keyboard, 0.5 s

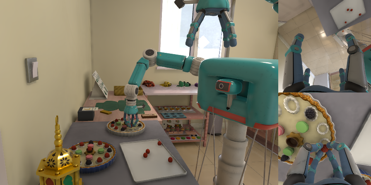R -41 445 1105, 0 100 0, -29 0 -96, 16, tips 0 -15 123, 16 0 123, 0 14 124, -14 0 123. L 191 -25 544, 0 100 0, -48 0 88, 126, tips 0 73 123, 73 0 123, 0 -73 123, -73 0 123. Base. Camera 1272, 1 21 98, 100 -2 0

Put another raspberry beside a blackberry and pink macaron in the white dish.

R> f18 x15 middle 1 0 -1 ring -2 -1 0
